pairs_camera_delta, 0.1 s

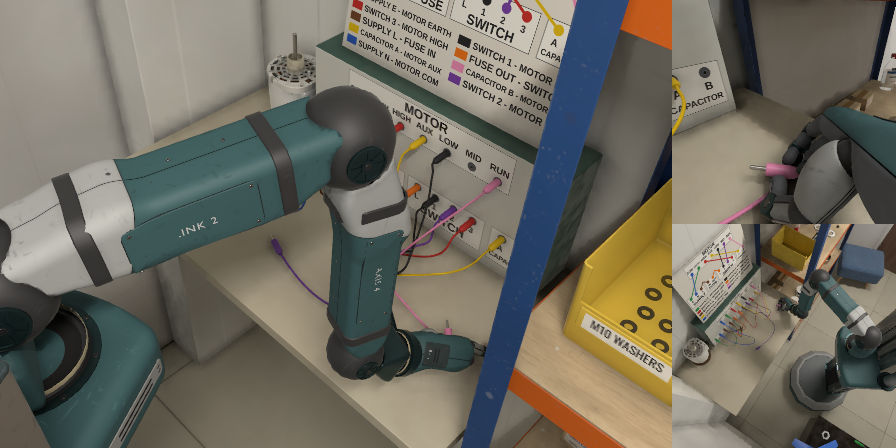R 179 184 1133, 20 4 98, 96 21 -21, 8, tips 18 31 106, 18 64 108, 6 44 71. Base. Camera 1717, 1 -72 -70

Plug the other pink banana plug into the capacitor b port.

position x=-2 y=+5 z=-4 rotation rx=+0.5 ry=+0.4 rz=+0.4 grip=+2 thumb thumb_x=-1 thumb_y=-3 thumb_z=+1 index index_x=+0 index_y=+0 index_z=+0 middle middle_x=+0 middle_y=+0 middle_z=+5 | base forward=+0 left=+0 turn_left=+0.0
